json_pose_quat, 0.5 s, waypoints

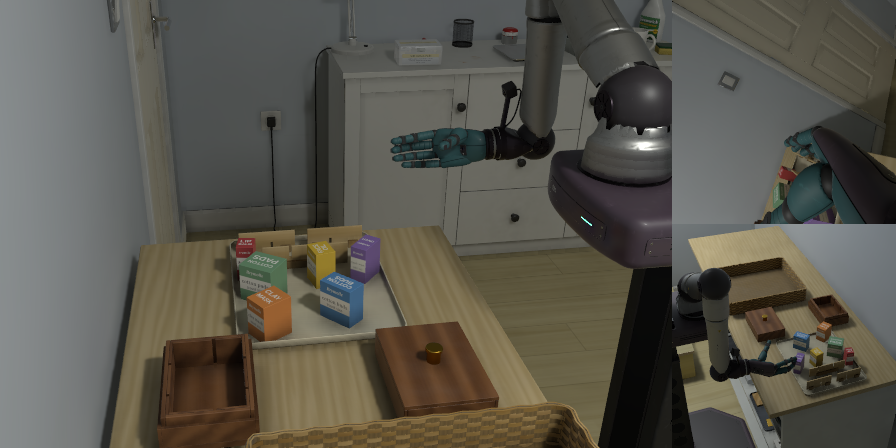R 308 -291 219, 84 54 10, 55 -80 -23, 96, tips 15 -12 123, 21 106 124, 4 106 125, -13 107 122, -28 104 102. Base. Camera 681 1018 725, -15 -88 -45, -99 16 0
{"arm": {"position": [0.308, -0.291, 0.219], "rotation": [0.292, -0.661, -0.113, -0.682], "gripper": 0.096, "thumb": [0.015, -0.012, 0.123], "index": [0.021, 0.106, 0.124], "middle": [0.004, 0.106, 0.125], "ring": [-0.013, 0.107, 0.122], "little": [-0.028, 0.104, 0.102]}, "base": [0.000, 0.000, 0.000]}

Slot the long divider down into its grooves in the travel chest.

{"arm": {"position": [0.307, -0.291, 0.187], "rotation": [0.292, -0.661, -0.112, -0.682]}}
